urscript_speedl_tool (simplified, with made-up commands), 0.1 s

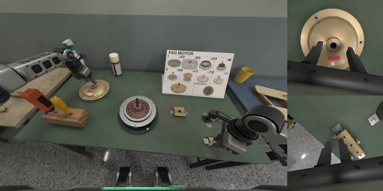R 313 440 120, 0 100 0, 54 0 84, 19. L -348 411 487, 10 97 24, 92 0 -39, 58. Base. Head 0 49. Camera 496, 0 75 66, 100 0 0

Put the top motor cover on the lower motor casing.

right: speedl(in_tool([0.000, 0.000, 0.000, 0.00, 0.00, 0.00]), a=5)
right: rq_move(212)
left: speedl(in_tool([-0.016, -0.009, 0.048, 0.00, 0.00, 0.00]), a=5)
left: rq_move(120)
set_base([0.000, 0.000, 0.00])
set_head([0.00, 0.00])
